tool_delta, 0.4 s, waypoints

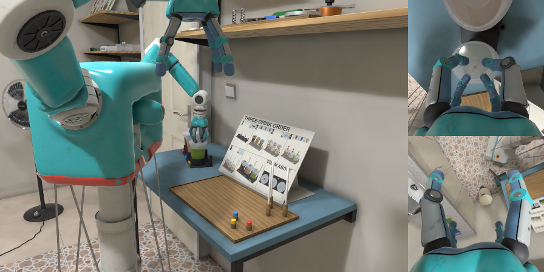R -19 22 531, 0 100 0, 62 0 78, 126, tips 0 -73 123, 72 0 123, 0 72 123, -72 0 123. L -25 416 1505, -5 99 10, 50 -6 86, 33, tips 0 23 121, 25 0 122, 0 -24 122, -20 0 121. Base. Camera 549, 0 25 97, 100 0 0

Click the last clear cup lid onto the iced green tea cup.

R500500500r500500500 L502502504505495500485t500489495i478501490m504518492r514501493 B500500500
